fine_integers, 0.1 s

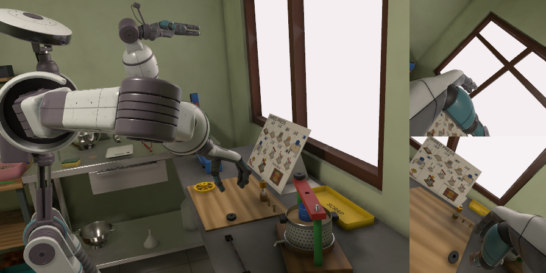R 561 -272 160, 7 -1 -100, 98 -16 7, 48, tips 21 24 153, 33 93 155, 9 93 155. L 610 95 720, 71 -68 -17, -69 -72 3, 119, tips 21 14 152, 30 -130 154, 6 -130 154. Base. Camera 109 -1245 631, 35 90 -26, 92 -38 -11
56143,-27198,16046,23563,19968,700,4800,2084,2417,15309,3344,9251,15500,910,9264,15454,61041,9469,72010,19430,-7548,16154,11900,2138,1352,15194,2992,-12960,15360,579,-13012,15448,0,0,0

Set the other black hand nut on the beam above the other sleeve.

55606,-26748,13143,22126,21956,376,4823,2116,2425,15355,3341,9260,15499,907,9270,15450,61017,9471,72045,19426,-7550,16162,11900,2133,1348,15195,2992,-12954,15362,579,-13005,15449,-12,6,1
